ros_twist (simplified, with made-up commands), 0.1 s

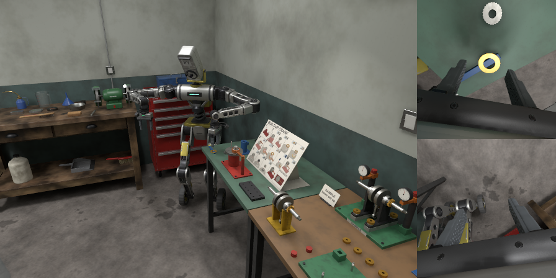R 329 -320 132, 0 0 -100, 0 -100 0, 70. L 367 214 69, 0 0 -100, 97 -26 0, 65. Base. Camera 2115 588 850, -90 -22 -39, -23 97 -2

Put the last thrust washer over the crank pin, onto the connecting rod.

right_twist: {linear: {x: 0.000, y: 0.000, z: 0.000}, angular: {x: 0.00, y: 0.00, z: 0.00}}
right_gripper: {position: 0.070}
left_twist: {linear: {x: 0.012, y: -0.033, z: -0.050}, angular: {x: 0.00, y: 0.00, z: 0.04}}
left_gripper: {position: 0.065}
cmd_vel: {linear: {x: 0.000, y: 0.000}, angular: {z: 0.00}}
